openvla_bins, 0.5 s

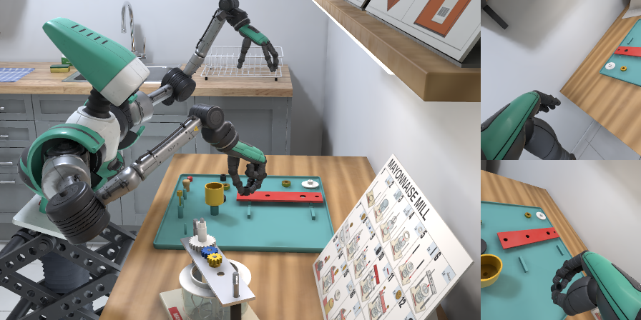R 13 65 1312, 1 93 36, 87 -18 45, 9, tips 15 35 124, 24 59 125, 6 58 125, -10 43 56, -22 42 51. L 52 -310 1840, -1 94 35, -92 -14 36, 96, tips 15 12 123, 21 -106 124, 4 -106 125, -13 -107 122, -28 -104 102. Base. Camera 640, 0 -94 -35

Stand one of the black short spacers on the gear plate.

97 133 39 128 111 122 0 128 128 128 128 128 128 128 128 128 128 128 128 128 128 128 128 128 128 128 128 128 255 128 128 128 128 128 128 128 128 128 128 128 128 128 128 128 128 128 128
